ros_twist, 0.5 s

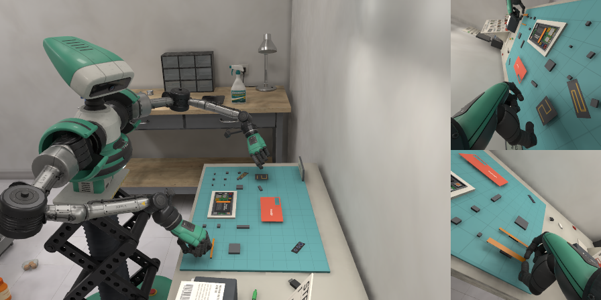R 409 -306 22, 0 0 -100, 100 -4 0, 0, tips 18 35 106, 19 55 108, 7 44 65, -9 41 59, -21 40 53. L 625 211 69, 44 0 -90, 0 100 0, 31, tips 16 -15 108, 16 -79 109, 6 -43 74, -10 -40 66, -21 -39 59. Base. Camera 583 -1165 752, -8 91 -40, 100 6 -4

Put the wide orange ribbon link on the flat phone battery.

right_twist: {linear: {x: 0.043, y: 0.149, z: 0.046}, angular: {x: -0.01, y: 0.00, z: -0.02}}
right_gripper: {position: 0.000}
right_thumb: {thumb_x: 0.000, thumb_y: 0.000, thumb_z: 0.000}
right_index: {index_x: 0.000, index_y: 0.000, index_z: 0.000}
right_middle: {middle_x: 0.000, middle_y: 0.002, middle_z: -0.001}
right_ring: {ring_x: 0.000, ring_y: 0.000, ring_z: 0.000}
right_little: {little_x: -0.001, little_y: 0.003, little_z: -0.003}
left_twist: {linear: {x: 0.000, y: 0.000, z: 0.000}, angular: {x: 0.00, y: 0.00, z: 0.00}}
left_gripper: {position: 0.031}
left_thumb: {thumb_x: 0.000, thumb_y: 0.000, thumb_z: 0.000}
left_index: {index_x: 0.000, index_y: 0.000, index_z: 0.000}
left_middle: {middle_x: 0.000, middle_y: 0.000, middle_z: 0.000}
left_ring: {ring_x: 0.000, ring_y: 0.000, ring_z: 0.000}
left_little: {little_x: 0.000, little_y: 0.000, little_z: 0.000}
cmd_vel: {linear: {x: 0.000, y: 0.000}, angular: {z: 0.000}}
